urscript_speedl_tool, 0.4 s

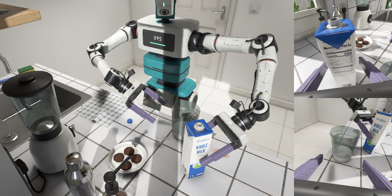R 38 595 750, 80 47 -36, -41 0 -91, 128. L 165 587 507, -83 50 -24, -28 0 96, 100. Camera 693, -1 57 82, 100 2 0

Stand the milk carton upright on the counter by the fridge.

speedl(in_tool([0.000, 0.000, 0.000, 0.00, 0.00, 0.00]), a=5) # right
rq_move(1) # right
speedl(in_tool([0.029, 0.000, -0.176, 0.00, 0.00, 0.00]), a=5) # left
rq_move(55) # left
